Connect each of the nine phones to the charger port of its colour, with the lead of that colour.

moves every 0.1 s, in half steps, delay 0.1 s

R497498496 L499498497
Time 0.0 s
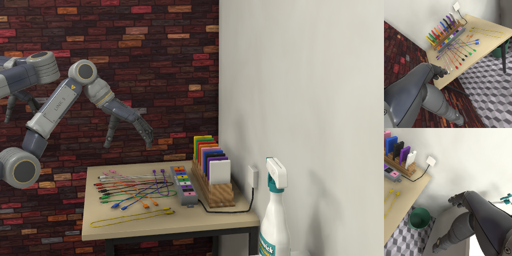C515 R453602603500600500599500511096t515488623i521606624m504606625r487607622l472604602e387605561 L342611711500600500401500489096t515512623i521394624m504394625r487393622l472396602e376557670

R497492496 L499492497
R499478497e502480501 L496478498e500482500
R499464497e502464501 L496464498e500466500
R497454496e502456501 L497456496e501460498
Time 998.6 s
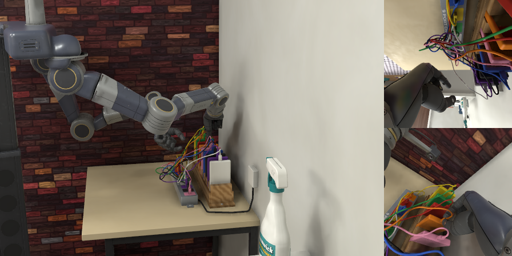C515 R514636727499600509497491600000t514541623i517556626m507545563r490543556l478542551e473590636 L488631698562501422531408523009t515471624i515436625m506457574r490460566l478461560e390626740

R498516495498506499500
hold
hold
R499510497t504520492i504476489
R499506497t504518493i504478491
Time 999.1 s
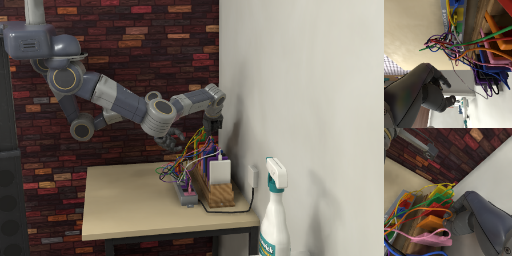C515 R514636727499600509501491600000t513541623i516555626m507545563r490543556l478542551e473591634 L488631698562501422531408523009t515471624i515436625m506457574r490460566l478461560e390626740

R499502497t503517494i503480492
R498498499t503516494i503481492
Rt503515494
Ri499482492
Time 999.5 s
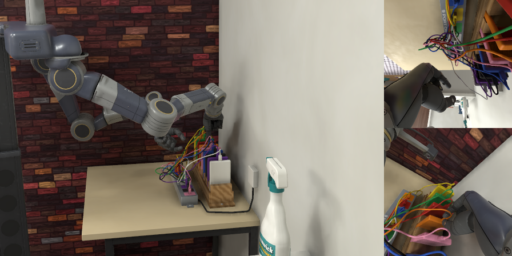C515 R514635727499600508501492600000t515541624i520555626m507545563r490543556l478542551e473591634 L488631698562501422531408523009t515471624i515436625m506457574r490460566l478461560e390626740

R495498497t501515495i496483493
Rt502515495
hold
hold
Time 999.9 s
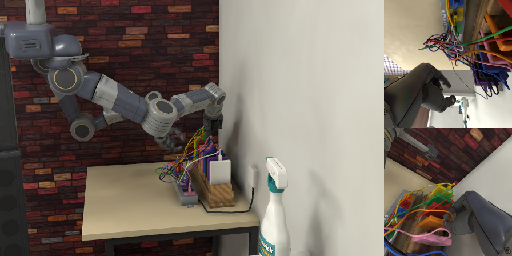C515 R514635727499600508501492600000t512540624i516555626m507545563r490543556l478542551e473591633 L488631698562501422531408523009t515471624i515436625m506457574r490460566l478461560e390626740

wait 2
Rt504511496i502488495m500499502r500499501l500499501
Rt503500499i500499498m500498506r500498504l501498503
Rt503491500i499508499m500500507r500499506l501498507
Rt503489501i499510500m500499508r500498508l501498507
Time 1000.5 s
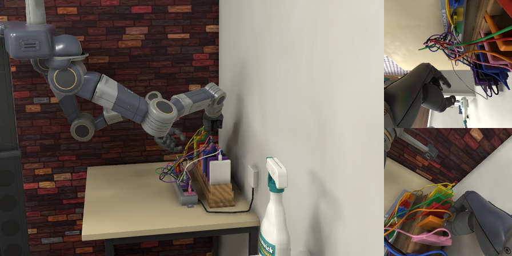C515 R514635727499600508501492600000t513538624i516556625m507544567r490541558l478540553e473591634 L488631698562501422531408523009t515471624i515436625m506457574r490460566l478461560e390626740

Rt502488501i499511500
Rt501491500i499505500m499499504
Rt501494500r500500502l500500501
Rt500496500l500500501
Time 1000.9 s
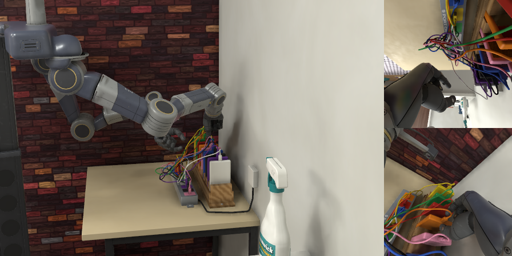C515 R514635727499600508501492600013t516527624i515566625m506543574r490540565l479539559e473591634 L488631698562501422531408523009t515471624i515436625m506457574r490460566l478461560e390626740

hold
R498498499t499499500
R498494499
R497488501t499501500
R496484500
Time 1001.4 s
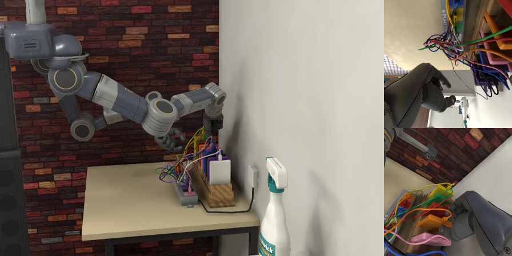C515 R514635727499600508501492600014t515525624i515566625m506543574r490540566l479539560e473591634 L488631698562501422531408523009t515471624i515436625m506457574r490460566l478461560e390626740

R496484498t500501500
R498488499t500501500
Rt500501500
Rt500502500
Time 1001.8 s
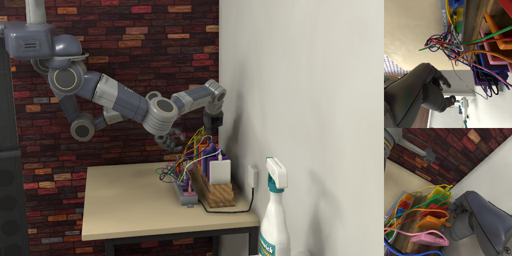C515 R514632727499600508501492600013t515527624i515566625m506543574r490540566l479539560e473590633 L488631698562501422531408523009t515471624i515436625m506457574r490460566l478461560e390626740

hold
hold
hold
hold
R498476499t500496500i500504500e509482500 L482494505499498497500t501505500i500495500
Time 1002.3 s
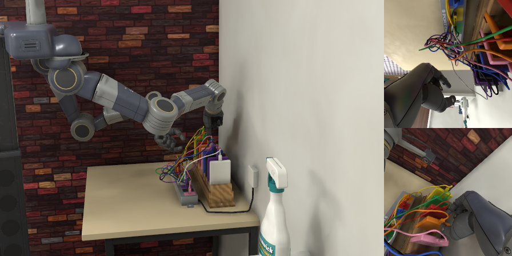C515 R514632727499600508501492600010t515529624i515566625m506543574r490540566l479539560e473590633 L488631698562501422531408523009t515471624i515436625m506457574r490460566l478461560e390626740

R498452499 L464490511498496495500
R493436497t500496500i500503500 L455488516497496492500t500504500
R484434492 L452488517498498490500
R473436483 L451490519500498491500
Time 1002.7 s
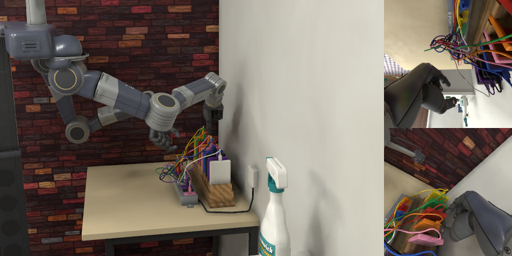C515 R514624727499600508501492600016t515525624i515569625m506543574r490540566l479539560e475586632 L483629700564498423528407525016t515475624i515432625m506457574r490460566l478461560e384629739

R460444472499498497500 L451490523503496490500
R447460457495494491500e500488449 L451492523505496489500
R438476444492486485500 L452496526505496489500
R430494433488476474500 L454498527508496488500
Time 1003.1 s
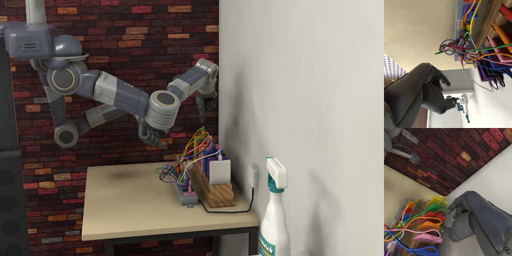C515 R506612721503600507499493600017t515524624i515569625m506543574r490540566l479539560e476583624 L472627705566495425520405524017t515476624i515431625m506457574r490460566l478461560e373632735

R426508427482466463500 L458500528511496487500
R424520426479454457500e484496437 L460504532513496486500
R428526428479446457500e482492440 L464506534515496487500
R432530430480442459500e478498445 L468510534518496486500
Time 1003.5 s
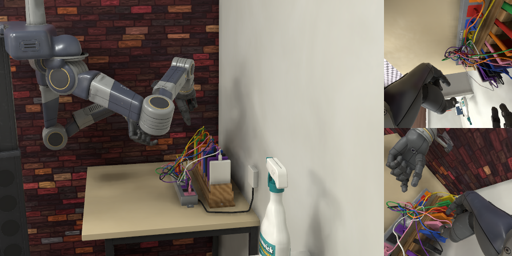C515 R492613705528596499475508597017t515524624i515569625m506543574r490540566l479539560e472583609 L463628712567494426510402517017t515476624i515431625m506457574r490460566l478461560e363633730

R434536433481442462500e473502445 L473512534520496485500
R438540439483442465500e470504446 L477516533522496486500
R442544446485444471500e467506449 L480518533522496486500
R445548452488448474500e464508450 L484520532522498486500
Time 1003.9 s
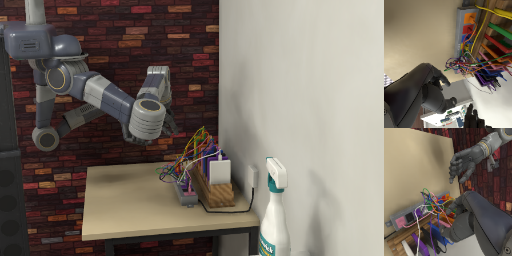C515 R479620691554584505443533576017t515524624i515569625m506543574r490540566l479539560e466583596 L457631719569498428500400502017t515476624i515431625m506457574r490460566l478461560e356633725

R447548457492452479500e461506452 L488520534524498487500
R452546461495456482500 L492522531524498487500
R456544466496462485500 L495520529523500489500
R460542472497466488500 L497520525522500491500
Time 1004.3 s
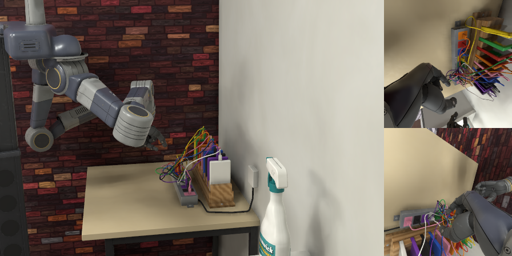C515 R469630682564574522427548549017t515524624i515569625m506543574r490540566l479539560e457585585 L455635726570503429489402485017t515476624i515431625m506457574r490460566l478461560e351632721

R465536476498472490500 L499518521520500492500
R477522487498484495500 L498512513512498494500
L497504505
hold
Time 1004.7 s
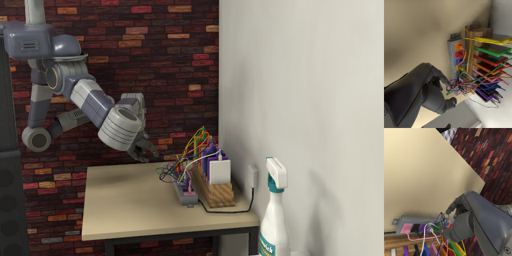C515 R462638677564569534423555533017t515524624i515569625m506543574r490540566l479539560e451585579 L455639731571509430484405472017t515476624i515431625m506457574r490460566l478461560e350632719

L497500501500500500500
L498498499
L498498499
hold
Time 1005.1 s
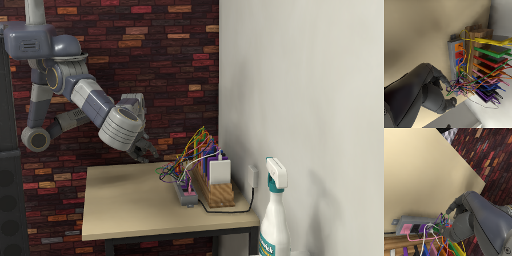C515 R462638678563570533423554533017t515524624i515569625m506543574r490540566l479539560e451585579 L455640731571509430484406472017t515476624i515431625m506457574r490460566l478461560e349632719

hold
L498498499
hold
hold
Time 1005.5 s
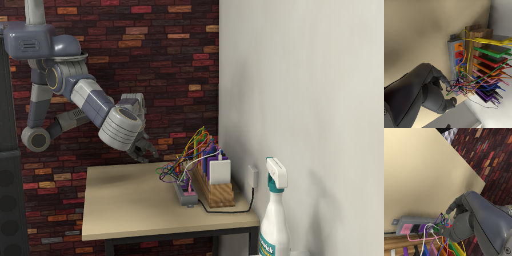C515 R462638677563570533423554533017t515524624i515569625m506543574r490540566l479539560e451585579 L455640731571509430484406472017t515476624i515431625m506457574r490460566l478461560e349632719

hold
hold
hold
hold
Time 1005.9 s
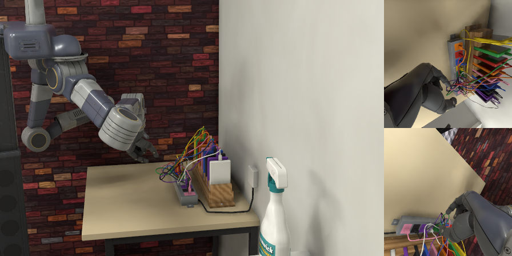C515 R462638678563570533423554533017t515524624i515569625m506543574r490540566l479539560e451585579 L455639731571509430484406472017t515476624i515431625m506457574r490460566l478461560e349632719

done
